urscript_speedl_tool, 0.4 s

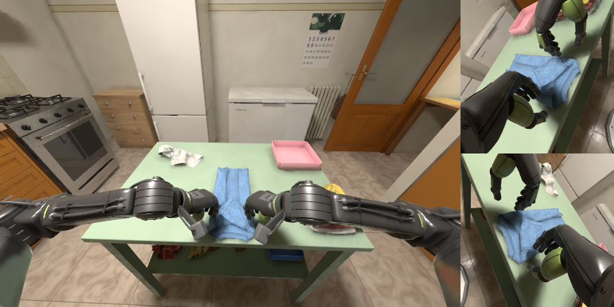R 78 439 258, 0 100 2, -56 -1 83, 34, tips 15 22 124, 21 71 125, 4 72 125, -12 72 122, -28 74 110. L -71 441 265, 0 100 0, -61 0 -79, 35, tips 15 -22 124, 21 -71 125, 4 -72 125, -12 -71 121, -28 -74 109. Base. Camera 1309, 0 58 81, 100 0 0

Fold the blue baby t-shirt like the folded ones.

speedl(in_tool([0.019, 0.007, 0.074, 0.00, 0.01, 0.02]), a=5) # right
rq_move(163) # right
set_thumb([0.000, 0.000, 0.000]) # right
set_index([0.000, 0.000, 0.000]) # right
set_middle([0.000, 0.000, 0.000]) # right
set_ring([0.000, 0.000, 0.000]) # right
set_little([0.000, 0.000, 0.000]) # right
speedl(in_tool([0.021, -0.010, 0.074, -0.01, 0.00, -0.03]), a=5) # left
rq_move(163) # left
set_thumb([0.000, 0.000, 0.000]) # left
set_index([0.000, 0.000, 0.000]) # left
set_middle([0.000, 0.000, 0.000]) # left
set_ring([0.000, 0.000, 0.000]) # left
set_little([0.000, 0.000, 0.000]) # left
set_base([0.000, 0.000, 0.000])
